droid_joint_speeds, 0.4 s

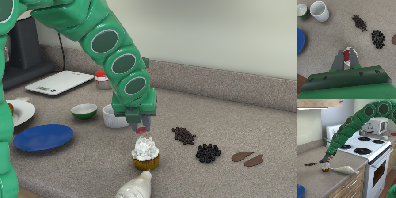R joints -9 5 -5 29 51 8 122, 666 178 1027, 49 28 -82, 48 -88 -1, 21. Camera -178 -523 1517, 73 58 -36, 60 -80 -8

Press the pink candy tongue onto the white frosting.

[-0.05, 0.01, 0.04, 0.02, 0.00, -0.04, -0.05, 0.78]
